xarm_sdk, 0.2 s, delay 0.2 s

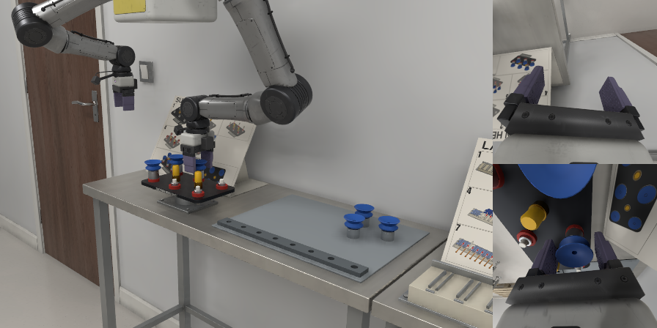R 108 28 102, 1 0 -100, 93 37 1, 61. L 24 474 231, 0 0 -100, 0 100 0, 94. Base. Camera -478 -1253 489, 49 83 -26, 86 -50 1
right.set_servo_cartesian([108.5, 27.7, 102.4, 179.7, 0.2, 112.0])
right.set_gripper_position(552)
left.set_servo_cartesian([24.3, 474.4, 231.3, 180.0, 0.0, -180.0])
left.set_gripper_position(850)
base.move(0.0, 0.0, 0.0)

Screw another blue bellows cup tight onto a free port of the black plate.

right.set_servo_cartesian([108.5, 28.2, 101.8, 179.9, 0.0, 148.9])
right.set_gripper_position(190)
left.set_servo_cartesian([24.4, 474.6, 231.3, 180.0, 0.0, -180.0])
base.move(0.0, 0.1, 0.0)
